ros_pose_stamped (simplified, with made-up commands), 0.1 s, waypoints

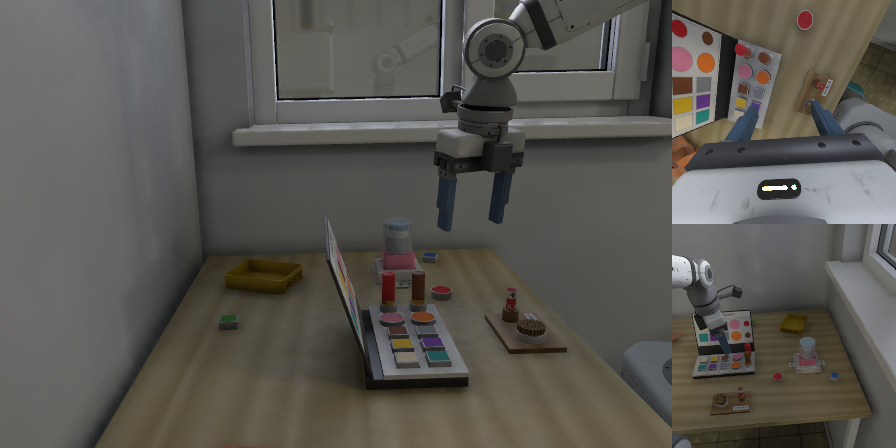R 398 -64 181, 6 -11 -99, -87 -50 0, 76. Base. Camera 507 719 377, 10 -96 -25, -100 -9 -2
pose: {position: {x: 0.3983, y: -0.0637, z: 0.1814}, orientation: {x: 0.863, y: -0.501, z: 0.056, w: 0.032}}
gripper: {position: 0.0759}
base: {forward: 0.0000, left: 0.0000, turn_left: 0.000}

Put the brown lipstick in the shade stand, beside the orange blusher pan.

pose: {position: {x: 0.4012, y: -0.0585, z: 0.2027}, orientation: {x: 0.895, y: -0.443, z: 0.054, w: 0.027}}
gripper: {position: 0.1054}
base: {forward: -0.0001, left: 0.0000, turn_left: -0.001}
